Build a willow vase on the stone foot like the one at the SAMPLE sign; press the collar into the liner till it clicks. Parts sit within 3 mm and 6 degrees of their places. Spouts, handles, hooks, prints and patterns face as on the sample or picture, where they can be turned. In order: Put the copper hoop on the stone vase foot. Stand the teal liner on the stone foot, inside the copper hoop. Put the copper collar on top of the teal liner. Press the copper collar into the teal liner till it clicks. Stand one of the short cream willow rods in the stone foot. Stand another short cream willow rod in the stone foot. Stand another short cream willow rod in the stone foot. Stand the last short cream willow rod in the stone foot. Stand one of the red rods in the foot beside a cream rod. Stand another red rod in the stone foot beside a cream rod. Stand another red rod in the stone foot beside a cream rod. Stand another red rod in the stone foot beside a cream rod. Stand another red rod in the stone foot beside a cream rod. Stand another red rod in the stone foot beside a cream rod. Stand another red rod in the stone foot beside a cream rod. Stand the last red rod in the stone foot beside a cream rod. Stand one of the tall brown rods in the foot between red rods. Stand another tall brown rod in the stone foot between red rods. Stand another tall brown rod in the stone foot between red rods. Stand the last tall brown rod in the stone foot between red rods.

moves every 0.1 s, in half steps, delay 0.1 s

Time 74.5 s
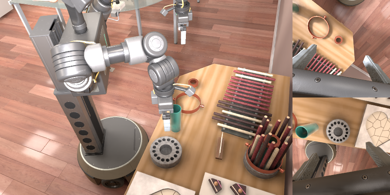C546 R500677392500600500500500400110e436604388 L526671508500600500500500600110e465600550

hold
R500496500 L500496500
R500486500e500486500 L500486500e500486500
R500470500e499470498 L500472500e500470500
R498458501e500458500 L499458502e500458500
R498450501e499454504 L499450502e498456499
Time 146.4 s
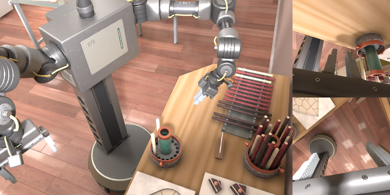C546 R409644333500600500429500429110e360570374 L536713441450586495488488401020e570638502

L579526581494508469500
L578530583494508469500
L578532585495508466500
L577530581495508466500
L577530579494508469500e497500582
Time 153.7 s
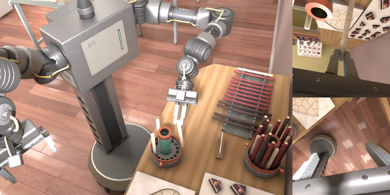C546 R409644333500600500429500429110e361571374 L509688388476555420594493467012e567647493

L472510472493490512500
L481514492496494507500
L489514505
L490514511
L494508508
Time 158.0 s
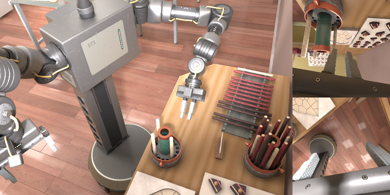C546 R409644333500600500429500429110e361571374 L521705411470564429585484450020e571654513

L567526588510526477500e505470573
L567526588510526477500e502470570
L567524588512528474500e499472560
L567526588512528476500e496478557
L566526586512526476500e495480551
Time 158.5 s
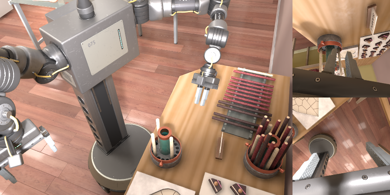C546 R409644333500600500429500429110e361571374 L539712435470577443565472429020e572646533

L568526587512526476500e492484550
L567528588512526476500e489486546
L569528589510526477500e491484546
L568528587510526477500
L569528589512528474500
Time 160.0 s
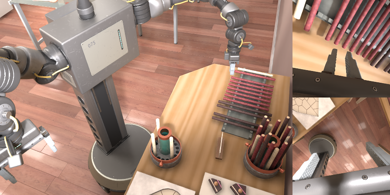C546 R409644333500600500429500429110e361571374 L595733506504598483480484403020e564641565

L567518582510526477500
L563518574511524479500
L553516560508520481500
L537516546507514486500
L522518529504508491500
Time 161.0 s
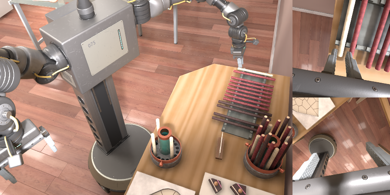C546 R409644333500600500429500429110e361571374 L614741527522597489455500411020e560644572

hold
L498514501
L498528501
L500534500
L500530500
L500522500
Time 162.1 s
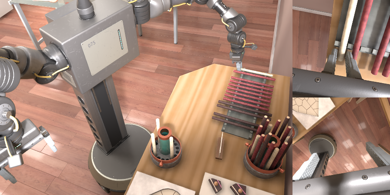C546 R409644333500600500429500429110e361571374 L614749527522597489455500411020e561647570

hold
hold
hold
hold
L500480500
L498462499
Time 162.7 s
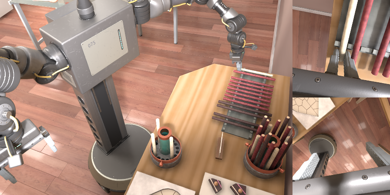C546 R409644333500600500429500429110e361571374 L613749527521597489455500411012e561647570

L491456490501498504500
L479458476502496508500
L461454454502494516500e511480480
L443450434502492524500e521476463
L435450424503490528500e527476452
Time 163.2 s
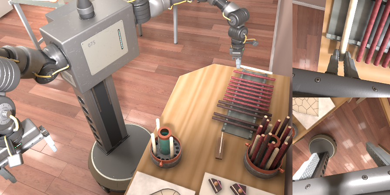C546 R409644333500600500429500429110e361571374 L607737521514599490458497409012e561643570

L429452419504490530500
L429454417504490530500
L428454415502490532500
L426456416503488534500e522470428
L426458416503488534500e519460425
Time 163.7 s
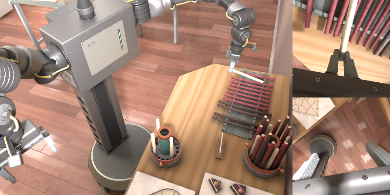C546 R409644333500600500429500429110e361571374 L589725499488599493469489406012e568638555

L428458415504488532500e516462426
L426458414502488532500e511468423
L426460414503488534500e509478423
L428460415503488534500e506488430
L426464414503488534500e506502434
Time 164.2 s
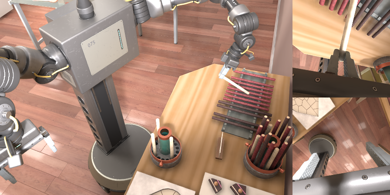C546 R409644333500600500429500429110e361571374 L569714477459591494484486402012e571629536

L428464414502488532500e502508437
L427464412502488532500e500510438
L428466414502490532500
L426466414503488534500
L426466414503488534500
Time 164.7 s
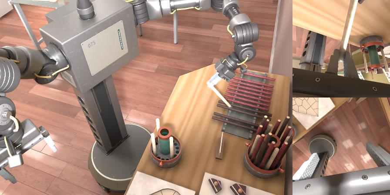C546 R409644333500600500429500429110e361571374 L549704453435575491498487401012e572631518

L427466412500488533500
L430468413500488533500
L432468413502488532500
L432468413502488532500
L432468413502486532500
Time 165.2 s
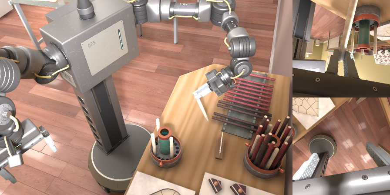C546 R409644333500600500429500429110e361571374 L530695430416553485512491401012e570641504

L433468410503486534500
L436472415502488532500
L440478423501488529500
L449492439501490520500
L460504459501494512500
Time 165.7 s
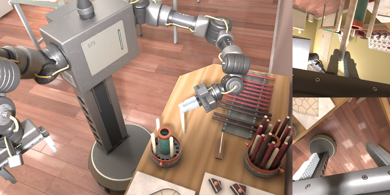C546 R409644333500600500429500429110e361571374 L512688408407528477524499403012e565656491

L471512475500496506500
L482514486
L491510496
hold
hold
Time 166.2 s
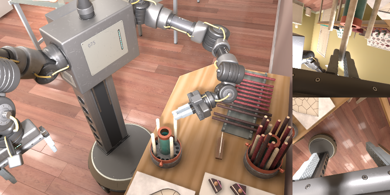C546 R409644333500600500429500429110e361571374 L507691403406524475526500403012e561663486

hold
L500514500
L500526500
L500530500
L500526500
L501522502
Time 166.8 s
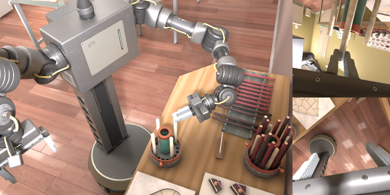C546 R409644333500600500429500429110e361571374 L507695403406524475526500403012e561664486

L501516502
L500514500
L500516500
L500520500
L500524500
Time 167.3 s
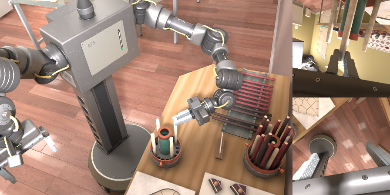C546 R409644333500600500429500429110e361571374 L507700403406524475526500403012e560666485

L500522500
L500520500
L500516500
L500510500
L500504500
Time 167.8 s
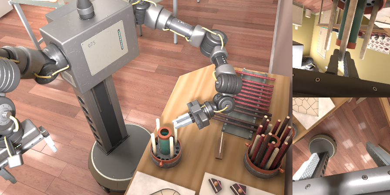C546 R409644333500600500429500429110e361571374 L507706403406524475526500403012e559668484

hold
hold
L500502500500500500510
L500502500500500500508
hold
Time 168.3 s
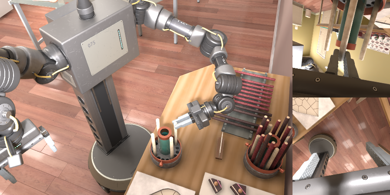C546 R409644333500600500429500429110e361571374 L507706403406524475526500403018e559668484

hold
L505490503
L514476505
L520468505499500498500
L519474508
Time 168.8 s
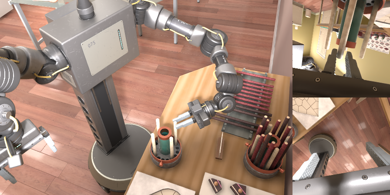C546 R409644333500600500429500429110e361571374 L508704403406524475526500403020e559667485

L522484513500502494500
L531496523499506488500
L542506534496510478500
L551518546496512470500
L557526551497512466500e515432519
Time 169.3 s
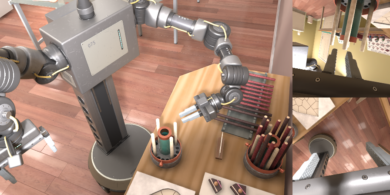C546 R409644333500600500429500429110e361571374 L516701408408533478522497403020e563658487

L555530554497512464500
L554530554497514464500
L552532555499514463500
L552532555499512463500
L552534555497512464500
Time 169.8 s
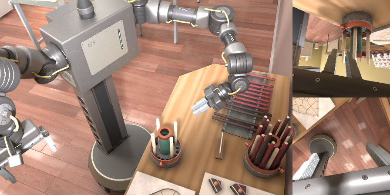C546 R409644333500600500429500429110e361571374 L531709422422560486508488401020e566643492

L550534557497514464500
L550534557497514464500
L552532555497514464500
L551534553497514464500
L551534553497512464500
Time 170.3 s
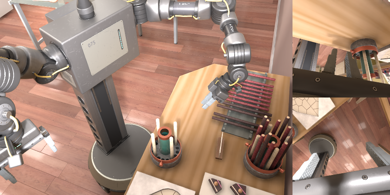C546 R409644333500600500429500429110e361571374 L544718437444583492492485402020e569636501

L554534554497512464500
L554534554496512462500
L553536552497512464500e506488538
L554534550497514464500
L554530550497514464500
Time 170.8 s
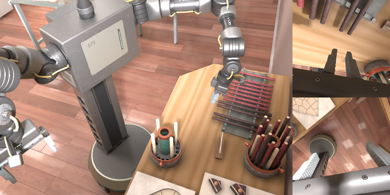C546 R409644333500600500429500429110e361571374 L558727451474596493475487404020e571633511

L552528550497512464500
L555528552497512464500
L552524550497512466500e504520547
Re501500502 L549522545498512468500e503526549
L541520539497510472500e500518541
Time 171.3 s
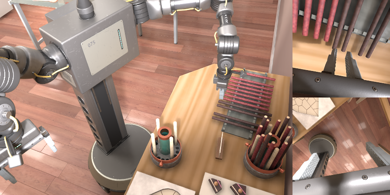C546 R409644333500600500429500429110e360570374 L573735465506599492461494408020e572634523

L530520527499506480500e499512527
L519516516498504486500
L508520506
L503516503
L500508500
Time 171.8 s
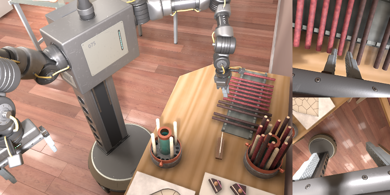C546 R409644333500600500429500429110e361571375 L580740471522597489455500411020e572639529

hold
hold
hold
L500514500
L500528500
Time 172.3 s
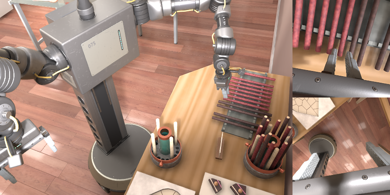C546 R409644333500600500429500429110e361571375 L580741471522597489455500411020e572639529

L501534502
L500528500
L500522500
L500514500
L498508501
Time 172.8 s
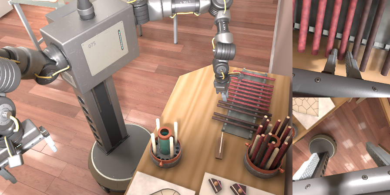C546 R409644333500600500429500429110e361571375 L580749471522597489455500411020e572644527

hold
L500500500
L500500500500500500479
hold
hold
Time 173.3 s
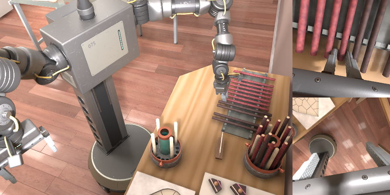C546 R409644333500600500429500429110e361571375 L580750471522597489455500411020e572645527

hold
hold
hold
L500480500
L500460500
L489452497501498504500
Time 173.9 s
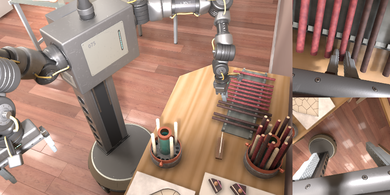C546 R409644333500600500429500429110e361571375 L580748471522597489455500411012e572644528

L473452491503496510500
L449446478505496519500
L430438469507494527500e499456465
L418436464506492531500e498456459
L413436461507490533500
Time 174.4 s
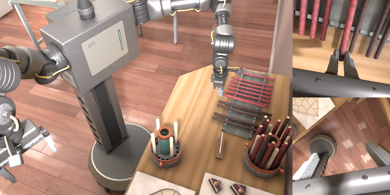C546 R409644333500600500429500429110e361571375 L570734467509599492458497409012e572635525

L409440460507490535500
L408440456507490535500
L409442454507490535500
L407444454506490538500
L407446454506490538500e493490465
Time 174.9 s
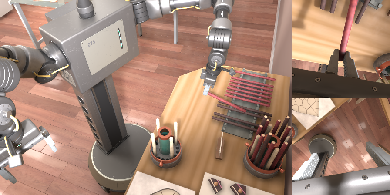C546 R409644333500600500429500429110e360570374 L547718456479598498469491405012e571628514

L405444455506490538500e490492461
L408444456508490537500
L408446456506490538500
L408450458506490538500
L409450460506490538500
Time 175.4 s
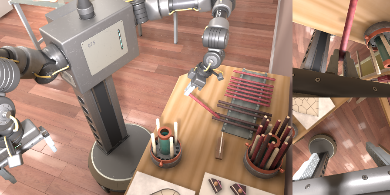C546 R409644333500600500429500429110e361571374 L522703444448586500481489402012e569627505

L409448462506490538500
L409450462506490538500
L409452460507490535500e492540471
L412452457507490535500e492546469
L415454450506490538500e491554465
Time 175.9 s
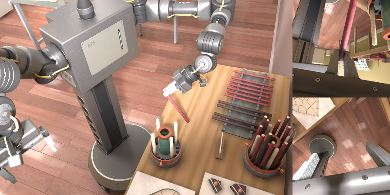C546 R409644333500600500429500429110e361571374 L497690434423564499494491401012e568636497

L419456443506488538500e486560462
L427464428505488536500
L440472414504490532500
L460484401503492528500
L477496398504492522500
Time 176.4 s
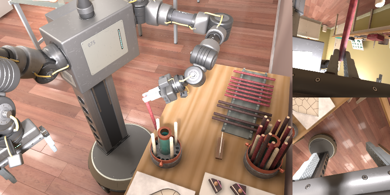C546 R409644333500600500429500429110e361571374 L477679417407537495504497400012e563650484

L498506412502494514500
L511512433500496508500
L525514460
L531514484501498502500
L530512496
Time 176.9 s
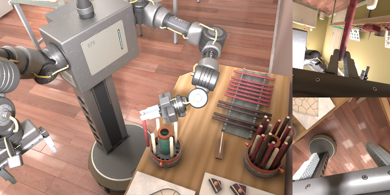C546 R409644332500600500429500429110e361571374 L477680396403525492508500400012e554654470

L523510502
L513506501
L504502501
hold
hold
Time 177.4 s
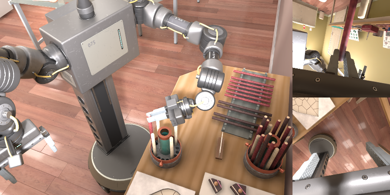C546 R409644333500600500429500429110e361571374 L482682396403524491509500400012e554654471

L498512501
L498524501
L498528501
L500526500
L500520500
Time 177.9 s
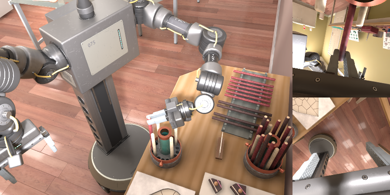C546 R409644333500600500429500429110e361571374 L481687396403524492509500400012e554656471

L500516500
L500514500
L500516500
L500520500
L500524500
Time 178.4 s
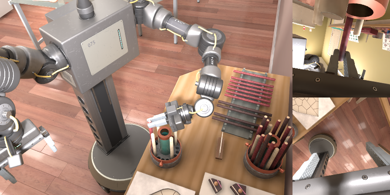C546 R409644333500600500429500429110e361571374 L482691396403524491509500400012e553658470

L500522500
L500520500
L501514502
L501510502
hold
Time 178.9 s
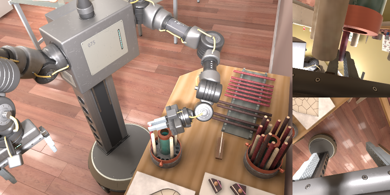C546 R409644333500600500429500429110e361571374 L482697396403524491509500400012e552660469

hold
hold
hold
hold
hold
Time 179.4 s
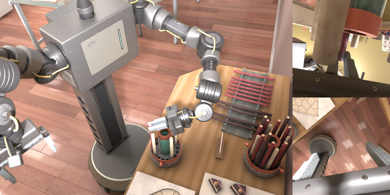C546 R409644333500600500429500429110e361571374 L482697396403524491509500400012e552660469

hold
L500502500500500500510
L500502500500500500508
hold
hold
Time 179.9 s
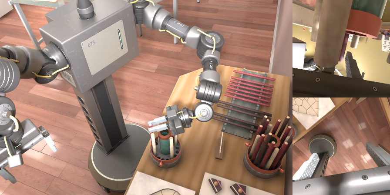C546 R409644333500600500429500429110e361571374 L482697396403524491509500400022e552660469

L502494499
L509480502
L518470504
L520472505499500498500
L520480507499502496500
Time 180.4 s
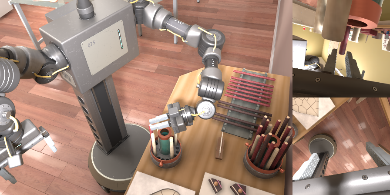C546 R409644333500600500429500429110e361571374 L484693396403524491509500400020e553659470

L530490519499504490500
L544500534498504484500
L561514552495506474500
L573526564494510469500e529428538
L576530569493510465500
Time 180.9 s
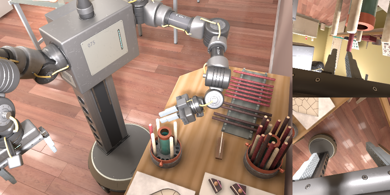C546 R409644332500600500429500429110e361571374 L496693405408539494505496400020e558649475

L574534569493510465500
L574536568495510464500
L575538565495512464500
L575538565494512462500
L575540567494510462500
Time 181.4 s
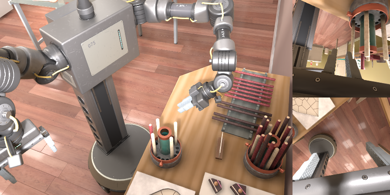C546 R409644333500600500429500429110e361571375 L516703423425566499493490401020e564632486

L575540567493510465500
L577540565493510465500
L577542565495510464500e508470537
L577542565495510464500
L577544565495510464500e512496546
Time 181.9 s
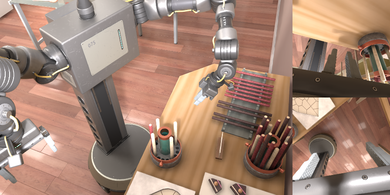C546 R409644333500600500429500429110e361571374 L537714441450587500480488403020e566623497

L579544564494510462500e517518556
L579544564494510462500e517524558
L578542562493510465500e514524560
L578542562493510465500e512528563
L576540561495510464500
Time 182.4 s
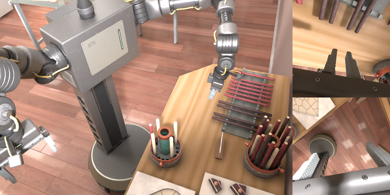C546 R409644333500600500429500429110e361571374 L558726458481598497468491406020e570626512

L576536561495510464500e507524566
L573536559493510465500e505534567
L570532554493508467500e503538565
L562528548494508470500e499538560
L548528539496506476500
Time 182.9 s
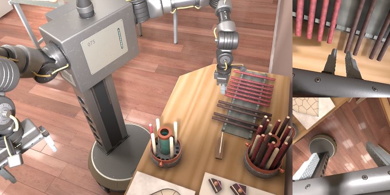C546 R409644333500600500429500429110e360570374 L578735473512599491458497409020e572634530

L531522525498504484500
L515520510498502492500
L505518503
L500512500
hold
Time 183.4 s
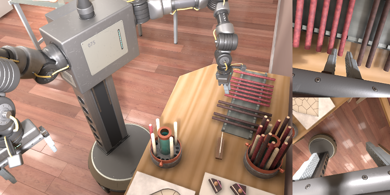C546 R409644333500600500429500429110e361571374 L584741478522597489455500411020e572640537

hold
L498502501
L498514501
L500528500
L500532500502500499500
L500528500
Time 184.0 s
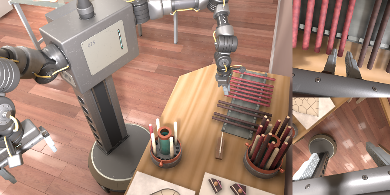C546 R409644333500600500429500429110e361571374 L583744478521597489455500411020e572642536

L500522500
L500514500
L500508500
hold
hold
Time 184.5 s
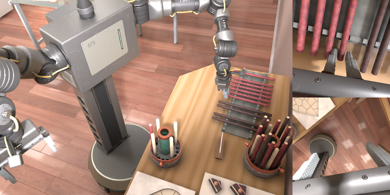C546 R409644333500600500429500429110e361571374 L583750478522597490455501411020e572645534

L500500500500500500479
hold
hold
hold
hold
